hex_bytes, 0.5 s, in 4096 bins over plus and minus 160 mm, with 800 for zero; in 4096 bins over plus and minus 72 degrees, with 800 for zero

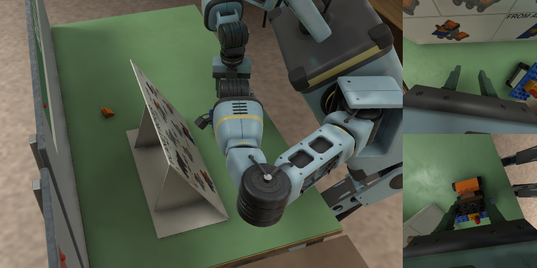R 95 869 1107, 1 100 0, 100 -1 -5, 62. L 86 888 868, 1 100 1, -5 -1 100, 41. Base. Camera 981, 0 69 73, 100 -1 0

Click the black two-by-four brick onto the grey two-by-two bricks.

8017FD87F80080080085D8008008008008008009F9800800800
